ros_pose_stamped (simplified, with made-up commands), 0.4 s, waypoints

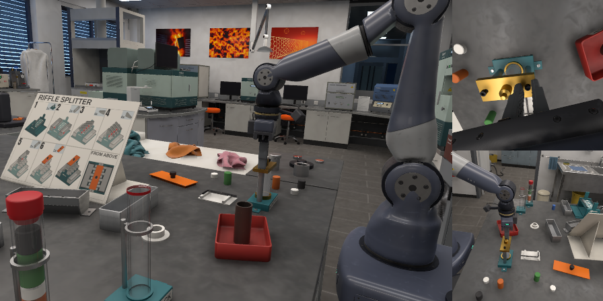R 403 8 128, 1 -1 -100, -25 97 -1, 15. Base. Camera 126 781 341, 44 -87 -22, -89 -46 5
pose: {position: {x: 0.4033, y: 0.0077, z: 0.1284}, orientation: {x: -0.127, y: 0.992, z: -0.006, w: 0.003}}
gripper: {position: 0.0155}
base: {forward: 0.0000, left: 0.0000, turn_left: 0.000}

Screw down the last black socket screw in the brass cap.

pose: {position: {x: 0.4034, y: 0.0081, z: 0.1399}, orientation: {x: -0.476, y: 0.879, z: -0.007, w: 0.000}}
base: {forward: -0.0001, left: 0.0000, turn_left: 0.000}
